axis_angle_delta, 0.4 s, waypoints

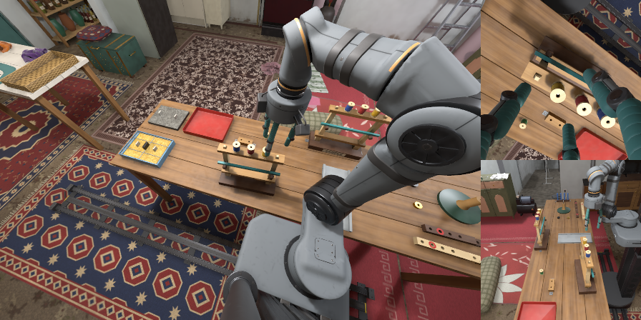R 354 193 415, 0 2 -100, -98 19 0, 75. Base. Camera 4 190 854, 49 17 -86, 32 -95 0

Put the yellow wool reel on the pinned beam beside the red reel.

position: -0.1 0.0 0.2; rotation: -0.75 0.67 0.04 0.6
base: 0.0 0.0 0.0
